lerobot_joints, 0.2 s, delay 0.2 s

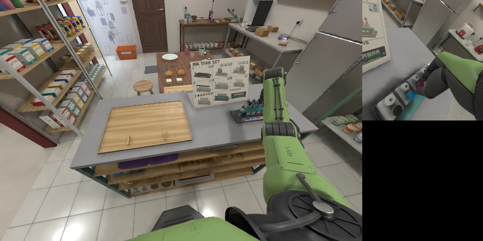R joints 51 41 54 -84 43, 582 -613 119, 0 0 -100, 33 -94 0, 3, tips 15 33 124, 16 59 125, 7 44 70, -10 41 61. Torso joints 691. Base. Camera 127 -17 584, 65 -14 -75, -21 -98 0
{"j1.pos": 51.3, "j2.pos": 41.2, "j3.pos": 54.2, "j4.pos": -83.9, "j5.pos": 43.0, "grip.pos": 3, "thumb_x.pos": 15.2, "thumb_y.pos": 33.3, "thumb_z.pos": 124.1, "index_x.pos": 16.0, "index_y.pos": 58.5, "index_z.pos": 125.5, "middle_x.pos": 6.7, "middle_y.pos": 43.6, "middle_z.pos": 69.9, "ring_x.pos": -10.0, "ring_y.pos": 40.7, "ring_z.pos": 61.5, "t1.pos": 691.1, "forward.pos": 0.0, "left.pos": 0.0, "turn_left.pos": 0.0}

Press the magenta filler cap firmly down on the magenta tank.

{"j1.pos": 51.1, "j2.pos": 41.1, "j3.pos": 53.7, "j4.pos": -83.2, "j5.pos": 43.1, "grip.pos": 0, "thumb_x.pos": 17.2, "thumb_y.pos": 55.3, "thumb_z.pos": 115.7, "index_x.pos": 20.0, "index_y.pos": 36.3, "index_z.pos": 115.9, "middle_x.pos": 6.7, "middle_y.pos": 43.6, "middle_z.pos": 66.1, "ring_x.pos": -9.9, "ring_y.pos": 41.1, "ring_z.pos": 58.2, "t1.pos": 691.1, "forward.pos": 0.0, "left.pos": 0.0, "turn_left.pos": 0.0}
